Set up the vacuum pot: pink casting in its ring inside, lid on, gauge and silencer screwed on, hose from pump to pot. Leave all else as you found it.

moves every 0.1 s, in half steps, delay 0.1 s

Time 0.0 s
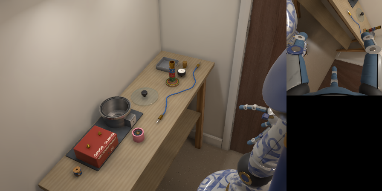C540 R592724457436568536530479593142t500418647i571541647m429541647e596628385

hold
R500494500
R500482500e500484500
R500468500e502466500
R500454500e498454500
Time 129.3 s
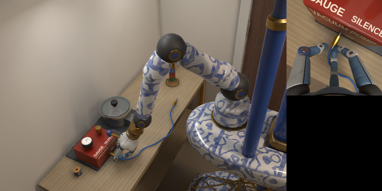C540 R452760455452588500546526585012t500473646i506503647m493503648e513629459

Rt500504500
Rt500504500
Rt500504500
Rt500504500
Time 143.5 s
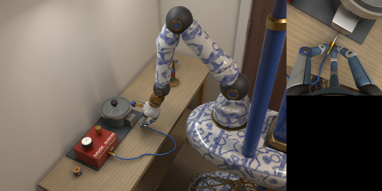C540 R480759503464593511549509586007t500476645i505500647m495502647e522622492

R494500503
R491500505
R491500505
R491498505
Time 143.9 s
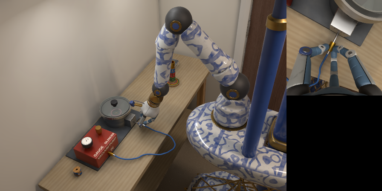C540 R479759504463592512549509587007t500476645i505500647m495502647e522622492

R491498505
R494500503
hold
hold
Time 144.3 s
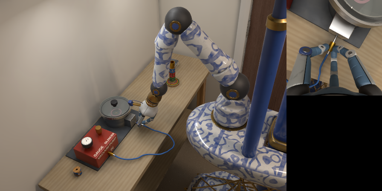C540 R477759505463592511549509587007t500476645i505500647m495502647e521622493

hold
R496500502
R492500503500502500500
R489498505
R489498507t500523489i469484472m531483472
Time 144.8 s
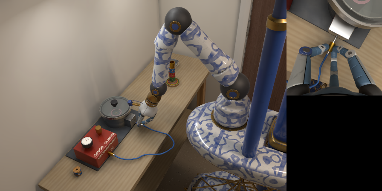C540 R477759505463592512550509586007t500476645i505500647m495501647e521622493

R487500507t500526486i466483467m534482467
R489502507t500528484i464481463m536480463
hold
R494500503
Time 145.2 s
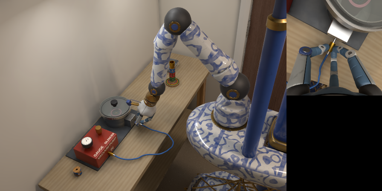C540 R475759505464592512550509586006t500477645i505500646m495501647e521623493

R494500503
hold
Rt500509495i477489481m523488482
Rt500482500i499502498m498503500
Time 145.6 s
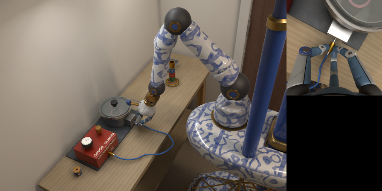C540 R475759505464592512550509586006t500477645i504500646m495501647e521623493

Rt500483499m498503500
R496500502500500500500t500482499
Rt500495501
Rt500503502
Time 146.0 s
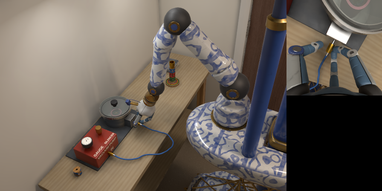C540 R474759506463592512550509586022t500458644i505502645m492504647e521623493

Rt500507502
hold
hold
hold
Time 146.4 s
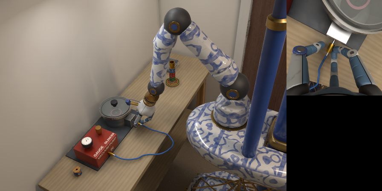C540 R474759506463592512550509586018t500464646i505502645m491504647e521623493

hold
R510500497t500504500i498500501m505498499
R521502494502498502500
R523504488504498504500t500504500
R522504484504498504500t500504501m504498499
